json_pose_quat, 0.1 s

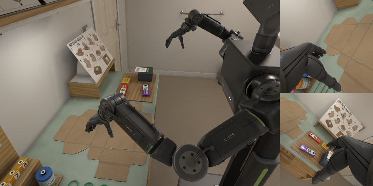R 334 -441 1202, 0 0 -100, 100 0 0, 81, tips 13 -10 103, 18 89 104, 3 90 105, -11 90 102, -24 88 86. L 635 178 1047, -4 4 -100, -92 38 6, 81, tips 13 10 103, 18 -89 104, 3 -90 105, -11 -90 102, -24 -88 86. Base. Camera 405 683 1599, 11 -82 -56, -99 -13 -1
{"right": {"position": [0.334, -0.441, 1.202], "rotation": [0.001, -0.707, -0.708, -0.002], "gripper": 0.081, "thumb": [0.013, -0.010, 0.103], "index": [0.018, 0.089, 0.104], "middle": [0.003, 0.090, 0.105], "ring": [-0.011, 0.090, 0.102], "little": [-0.024, 0.088, 0.086]}, "left": {"position": [0.635, 0.178, 1.047], "rotation": [0.006, 0.556, -0.831, -0.030], "gripper": 0.081, "thumb": [0.013, 0.010, 0.103], "index": [0.018, -0.089, 0.104], "middle": [0.003, -0.090, 0.105], "ring": [-0.011, -0.090, 0.102], "little": [-0.024, -0.088, 0.086]}, "base": [0.000, 0.000, 0.000]}

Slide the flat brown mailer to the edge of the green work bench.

{"left": {"position": [0.629, 0.232, 1.024], "rotation": [-0.017, 0.564, -0.823, -0.064]}}
